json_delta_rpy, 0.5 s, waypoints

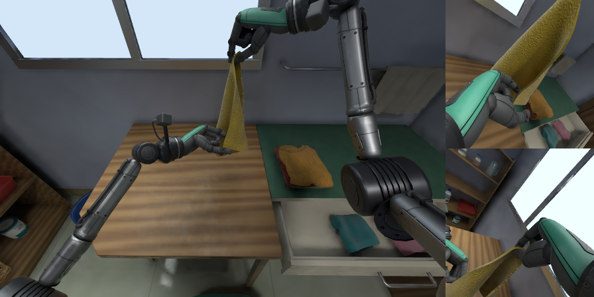R 565 -28 1227, 20 44 -87, 36 80 49, 0, tips 14 42 123, 17 52 125, 6 45 63, -10 43 56, -22 42 51. L 485 -16 1020, -10 -93 -34, -99 10 1, 21, tips 15 -22 124, 15 -72 125, 6 -43 74, -10 -40 66, -21 -39 59. Base. Head 0 41. Camera 109 0 1374, 71 0 -70, 0 -100 0

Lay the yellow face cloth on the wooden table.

{"right": {"position": {"x": -0.1, "y": 0.3, "z": 0.1}, "thumb": {"thumb_x": 6.1, "thumb_y": 32.0, "thumb_z": -17.6}, "index": {"index_x": 6.6, "index_y": -31.8, "index_z": -19.5}, "middle": {"middle_x": 0.0, "middle_y": 0.0, "middle_z": -0.1}, "ring": {"ring_x": -0.4, "ring_y": -0.3, "ring_z": 0.2}, "little": {"little_x": 0.4, "little_y": -0.2, "little_z": 0.3}}, "left": {"position": {"x": -0.3, "y": -2.1, "z": -0.5}, "rotation": {"roll": 0.0, "pitch": 0.0, "yaw": 0.1}, "grip": 0.25, "thumb": {"thumb_x": 0.1, "thumb_y": 2.6, "thumb_z": 0.3}, "index": {"index_x": -0.3, "index_y": -1.8, "index_z": 0.3}, "middle": {"middle_x": -0.1, "middle_y": -0.2, "middle_z": 1.0}, "ring": {"ring_x": -0.1, "ring_y": -0.1, "ring_z": 1.0}, "little": {"little_x": -0.3, "little_y": -0.1, "little_z": 0.9}}, "base": {"forward": 0.0, "left": 0.1, "turn_left": 0.0}, "head": {"pan": -0.1, "tilt": 0.0}}
